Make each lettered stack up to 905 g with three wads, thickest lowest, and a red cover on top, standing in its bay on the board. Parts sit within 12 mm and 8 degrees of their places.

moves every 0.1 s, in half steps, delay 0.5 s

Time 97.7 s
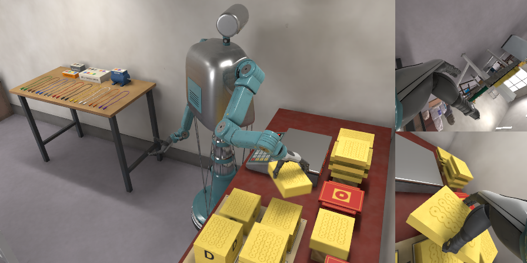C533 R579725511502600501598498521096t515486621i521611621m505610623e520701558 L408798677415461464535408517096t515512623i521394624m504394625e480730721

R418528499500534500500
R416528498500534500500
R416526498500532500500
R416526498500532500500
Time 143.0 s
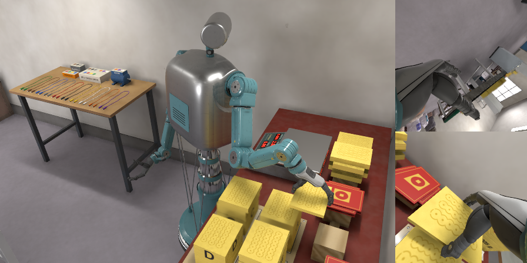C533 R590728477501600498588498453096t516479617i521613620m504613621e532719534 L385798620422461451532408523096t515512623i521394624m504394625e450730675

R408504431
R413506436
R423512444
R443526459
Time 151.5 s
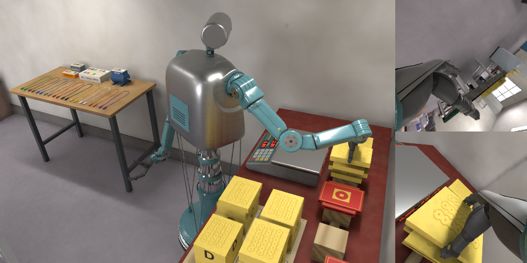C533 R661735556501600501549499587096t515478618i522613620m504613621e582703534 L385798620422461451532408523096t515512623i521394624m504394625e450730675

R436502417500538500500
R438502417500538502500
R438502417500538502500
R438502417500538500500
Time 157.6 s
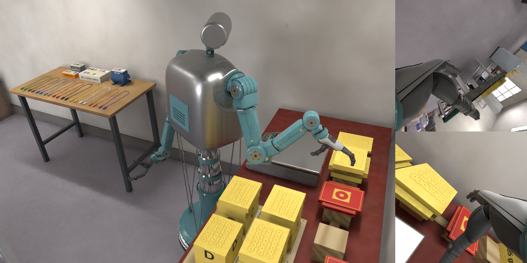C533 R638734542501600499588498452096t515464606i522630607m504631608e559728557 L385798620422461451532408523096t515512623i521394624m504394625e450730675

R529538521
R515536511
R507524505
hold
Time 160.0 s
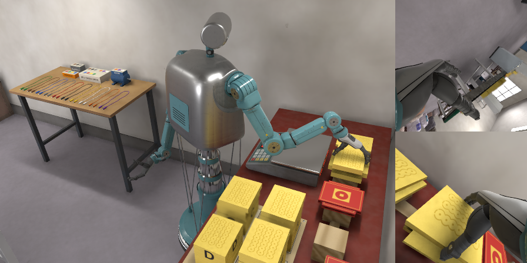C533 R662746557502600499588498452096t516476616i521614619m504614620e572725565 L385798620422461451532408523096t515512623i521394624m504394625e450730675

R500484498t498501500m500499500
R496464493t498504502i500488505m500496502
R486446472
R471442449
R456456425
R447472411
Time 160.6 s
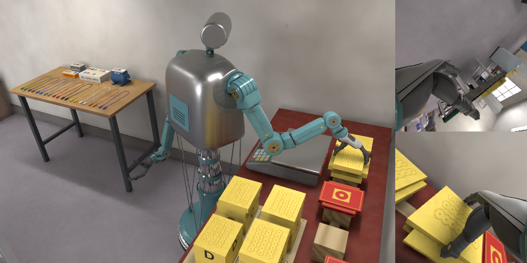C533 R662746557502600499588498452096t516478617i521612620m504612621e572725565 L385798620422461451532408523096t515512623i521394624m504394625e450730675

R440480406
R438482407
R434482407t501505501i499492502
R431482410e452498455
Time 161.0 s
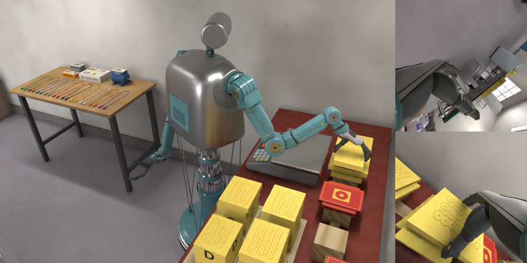C533 R659737551501600499588498452096t514478618i522610622m504610623e573724562 L385798620422461451532408523096t515512623i521394624m504394625e450730675

R427484413498500500500
R425484415
R422486418500500500500
R420486420
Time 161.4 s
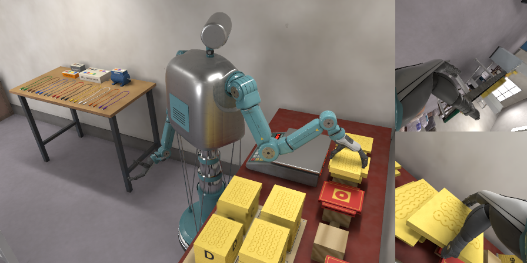C533 R645732529501600500588499453096t514478618i522609623m504609623e563725550 L385798620422461451532408523096t515512623i521394624m504394625e450730675

R417490423
R414492428
R410494431
R407494433
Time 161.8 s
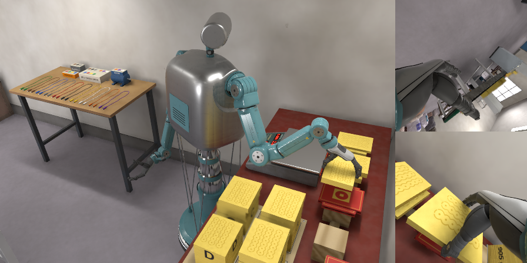C533 R629728511502600499588498453096t516480618i521609622m504609623e553724542 L385798620422461451532408523096t515512623i521394624m504394625e450730675

R406494438t498503501i499491503
R402494440
R401494445
R400494449
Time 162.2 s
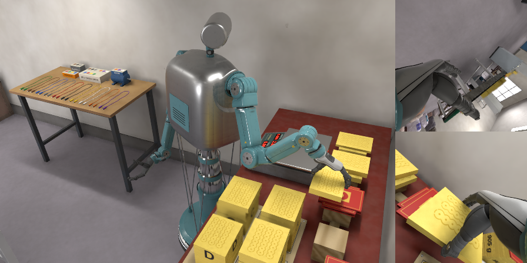C533 R611726495502600499588498453096t516480618i521609622m504609623e543723538 L385798620422461451532408523096t515512623i521394624m504394625e450730675

R397496454
R394498459
R392498461e432478498
R393498465e430474498
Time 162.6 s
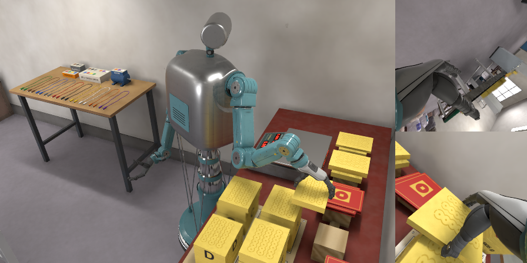C533 R590725481502600499588498453096t515480618i521609622m504609623e532720535 L385798620422461451532408523096t515512623i521394624m504394625e450730675

R390500470
R390500473
R389500476
R388502480
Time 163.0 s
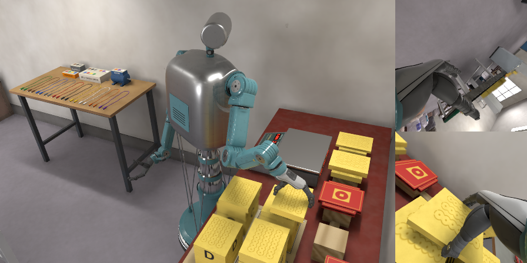C533 R571724473502600499588498453096t515479618i521609622m504609623e523718534 L385798620422461451532408523096t515512623i521394624m504394625e450730675

R387504484
R389506486e462476506
R392520490e469480508
R399538494
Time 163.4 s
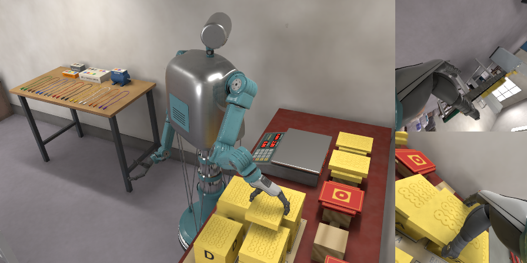C533 R547724466502600499588498453096t514479618i521609622m504609623e510712534 L385798620422461451532408523096t515512623i521394624m504394625e450730675

R420558498
R443572499498502500500
R467572499
R484564499
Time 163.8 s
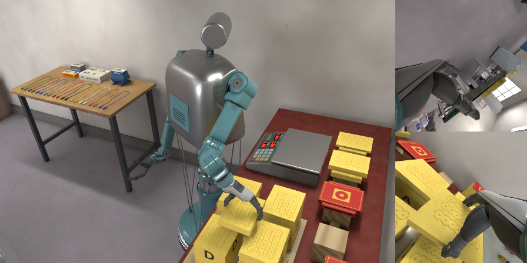C533 R520725462502600499588497453096t514479618i521609622m504609623e498706535 L385798620422461451532408523096t515512623i521394624m504394625e450731675

R492550500
R496536501t500503501i500490503
R498518500
R500506500
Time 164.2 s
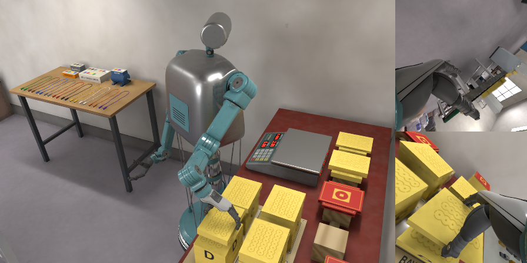C533 R505738461503600499588497452096t514479618i521609622m504609623e496705537 L385798620422461451532408523096t515512623i521394624m504394625e450730675

hold
hold
Rt501501501i500495502m500499500
Rt499500500i499500500m499500500
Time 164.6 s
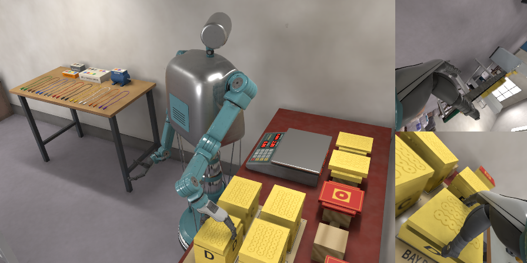C533 R503748461502600498588497452096t515479618i521609622m504609623e496706538 L385798619422461451532408523096t515512623i521394624m504394625e450730675

Rt497499499i500501499m500501499
Rt500499499i500501499m500502499
Rt502498499i500501499m500502499
Rt499497498i500502498m500503498
Rt498491494i500511492m500511492
Rt497487488i500517486m500516488
Rt502491492i500516488m500512491
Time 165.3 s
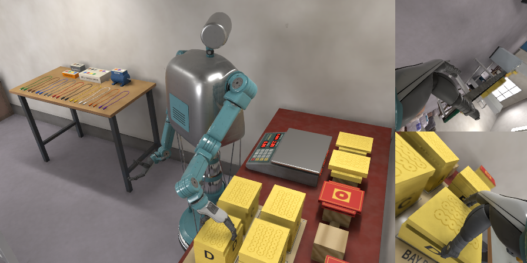C533 R503748461503600498588497452096t514478617i521611621m504610623e497707538 L385798620422461451532408523096t515512623i521394624m504394625e450730675

Rt502495495i500509493m500509493
Rt502499499i500503498
hold
hold
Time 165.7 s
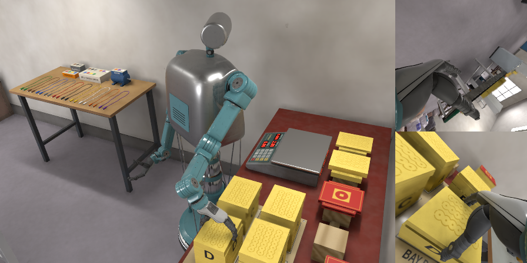C533 R503748461502600498588497452096t513471613i521618616m504618617e497707538 L385798620422461451532408523096t515512623i521394624m504394625e450730675

R500498500
R502488500
R504472501500498500500
R511450504500496500500e499496496
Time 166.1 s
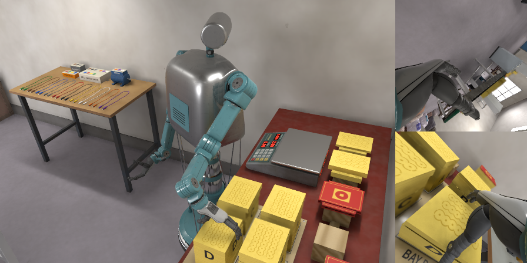C533 R503748461502600498588497452096t515464606i521630607m504630608e497707538 L385798620422461451532408523096t515512623i521394624m504394625e450730675

R522430506502494500500
R545428511502488500500
R573440520500482500500e494496501
R595464527500478500500e503506504
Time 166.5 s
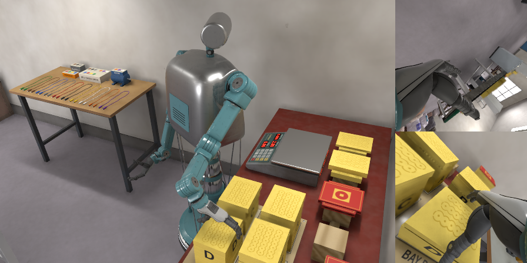C533 R503745461502600498588497453096t515464606i521630607m504630608e496706538 L385798620422461451532408523096t515512623i521394624m504394625e450730675

R605484534502474500500e518516500
R607498535502472498500e530524498
R608502537500472498500e534524497
R608502539500472500500e538524494
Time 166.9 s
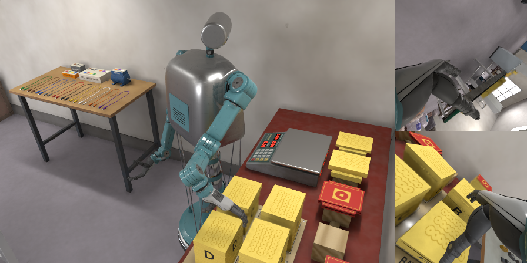C533 R510733463502600499591498458096t515464606i521630607m504630608e496705537 L385798620422461451532408523096t515512623i521394624m504394625e450730675

R606502541500472500500
R605502544502472500500
R603502544502474498500
R603502546502474498500
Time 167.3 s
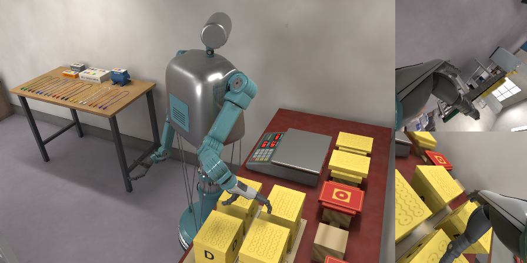C533 R535730471502600499598498479096t515464606i521630607m504630608e501709537 L385798620422461451532408523096t515512623i521394624m504394625e450730675

R604504548500472500500
R602504551500472500500e531500483
R601502553500472498500
R597502554502474498500
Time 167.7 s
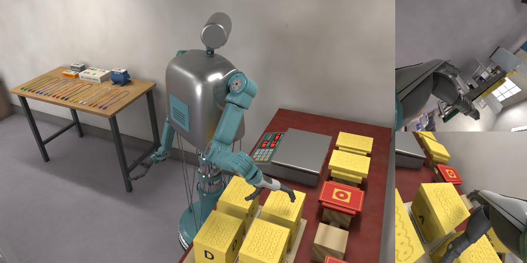C533 R558730480502600500600498499096t515464606i521630607m504630608e509713535 L385798620422461451532408523096t515512623i521394624m504394625e450730675

R598502558502474500500
R598504560500472500500
R596504560500472498500
R594504560500474498500
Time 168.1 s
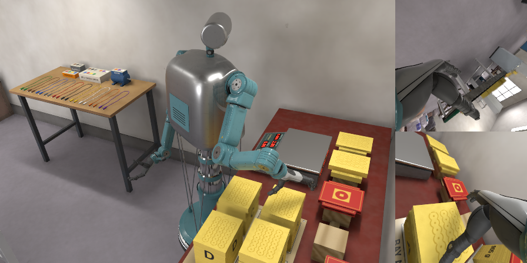C533 R580731491502600500598498520096t515464606i521630607m504630608e517714532 L385798620422461451532408523096t515512623i521394624m504394625e450730675

R593504565500474500500
R591508567500472500500e571500496
R589512567502472500500
R587516568502474498500
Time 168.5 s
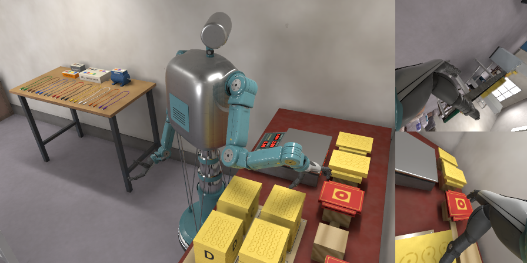C533 R601731504502600500592498539096t515464606i521630607m504630608e528715529 L385798620422461451532408523096t515512623i521394624m504394625e450730675

R586516570500474498500
R584518573500474500500
R585518575500474500500
R583518575502474498500
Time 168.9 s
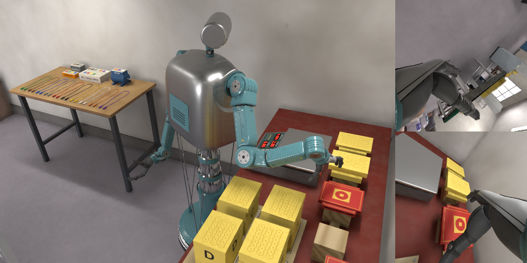C533 R621733518501600501582499557096t515464606i521630607m504630608e543714527 L385798620422461451532408523096t515512623i521394624m504394625e450730675

R581518577502472498500
R577518576502474498500
R572518571500476498500
R557526560500480498500
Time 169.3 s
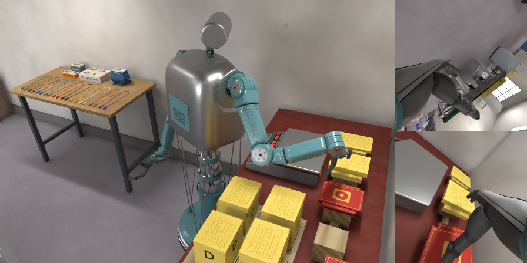C533 R637737531500600501571499570096t515464606i521630607m504630608e555712527 L385798620422461451532408523096t515512623i521394624m504394625e450730675

R542534545502486500500
R526538529502492500500
R514536518
R506526507500498498500
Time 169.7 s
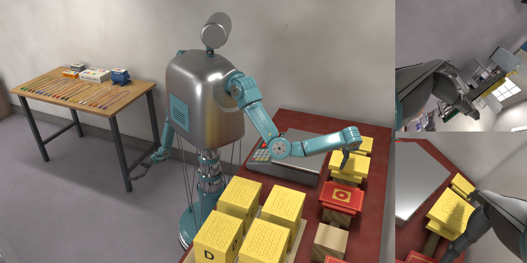C533 R654740547501600501556499583096t515464606i521630607m504630608e572708531 L385798620422461451532408523096t515512623i521394624m504394625e450730675

hold
R500502502
hold
hold
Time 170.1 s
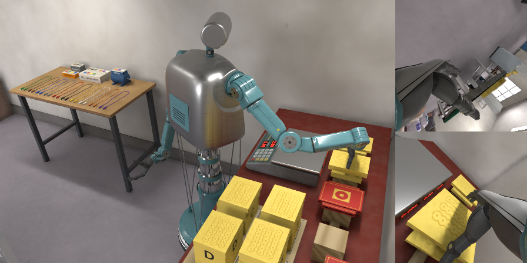C533 R662748556500600501548499588096t515464606i521630607m504630608e583705537 L385798620422461451532408523096t515512623i521394624m504394625e450730675

hold
R500508500t500503503i500497503m500497503
R500516500t500508507i500491507m500492507
R500514502t500512510i500488510m500488510
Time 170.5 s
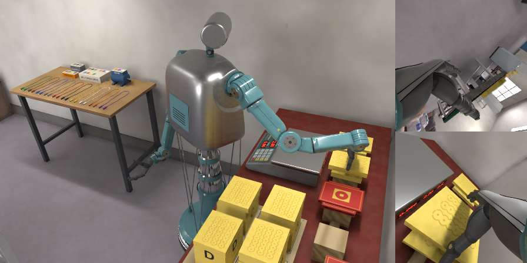C533 R662750557501600501548499588096t515464606i521630607m504630608e583706539 L385798620422461451532408523096t515512623i521394624m504394625e450730675

R500508500t500510508i500488509m500488509
R500504500t500507505i500488508m500487508
Rt500497498i500494504m500493504
R500504500500500502500t500498497i500498500m500501498
R500504498t500502500i500498500m500502497
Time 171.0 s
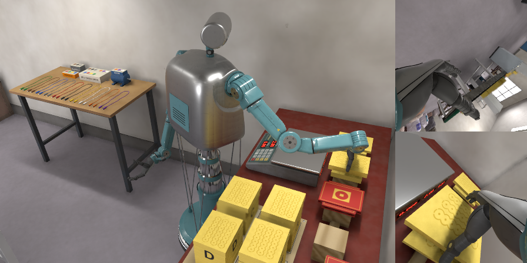C533 R662752557501600501548498588096t515468611i521624612m504625613e583706539 L385798620422461451532408523096t515512623i521394624m504394625e450730675

Rt500506503
Rt500509505i500496502m500496502
Ri500495503
Rt500507503i500492504m500494503
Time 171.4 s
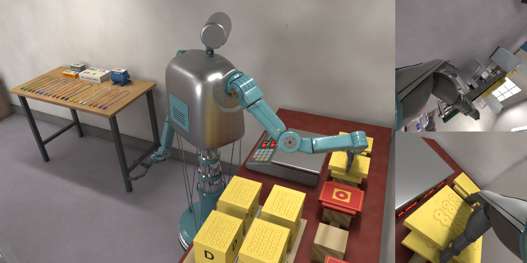C533 R662752557501600502548498588096t515471613i521616619m504615621e583706540 L385798620422461451532408523096t515512623i521394624m504394625e450730675

Rt500508504i499491504
Rt500509504i499491504m500494503
hold
hold
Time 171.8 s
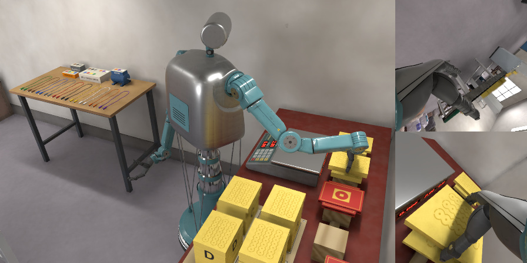C533 R662753557500600502548498588096t515475615i521616618m504616619e584706540 L385798620422461451532408523096t515512623i521394624m504394625e450730675

hold
hold
R498484498
R495464495498502500500
R481446479500508500500t498504501i500493502
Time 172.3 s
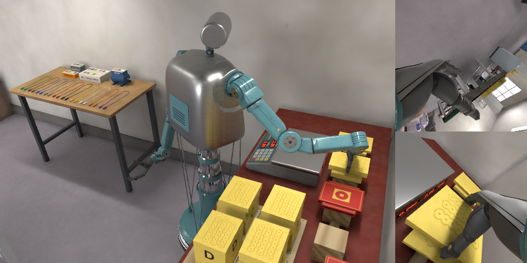C533 R662752557501600502548498588096t515477617i521614619m504613621e583706540 L385798620422461451532408523096t515512623i521394624m504394625e450730675

R462440463500514500500e459506468
R440450445500520500500
R425464434500524500500
R414474430500526500500
